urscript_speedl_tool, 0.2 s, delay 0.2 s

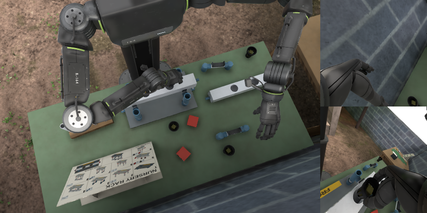R 43 972 368, 0 100 0, 84 0 55, 45, tips 13 11 104, 17 70 105, 3 69 105, -11 64 103, -24 65 91. L 346 814 138, -1 97 -26, 4 26 96, 81, tips 13 10 104, 17 -84 106, 3 -88 106, -11 -89 102, -24 -87 86. Base. Camera 1215, 0 97 25, 100 0 0

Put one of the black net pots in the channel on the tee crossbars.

speedl(in_tool([-0.002, -0.003, 0.030, 0.00, -0.02, 0.00]), a=5) # right
rq_move(158) # right
set_thumb([0.000, 0.000, 0.000]) # right
set_index([0.000, 0.000, 0.000]) # right
set_middle([0.000, 0.000, 0.000]) # right
set_ring([0.000, 0.000, 0.000]) # right
set_little([0.000, 0.000, 0.000]) # right
speedl(in_tool([0.000, 0.000, 0.000, 0.00, 0.00, 0.00]), a=5) # left
rq_move(0) # left
set_thumb([0.000, 0.000, 0.000]) # left
set_index([0.000, 0.000, 0.000]) # left
set_middle([0.000, 0.000, 0.000]) # left
set_ring([0.000, 0.000, 0.000]) # left
set_little([0.000, 0.000, 0.000]) # left
set_base([0.000, 0.000, 0.00])
